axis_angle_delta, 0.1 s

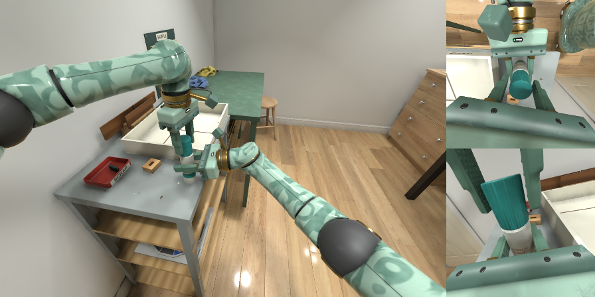R 616 195 71, -2 98 -19, 100 2 1, 39. L 616 173 145, 0 -1 -100, -96 27 0, 49. Base. Camera 218 12 442, 79 11 -60, 13 -99 0

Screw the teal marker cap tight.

right position: 0.0 0.0 0.0; gripper: 2.4
left position: 0.0 -0.1 0.0; rotation: 0.00 0.00 1.00 16.0; gripper: 0.9
base: 0.0 0.0 0.0
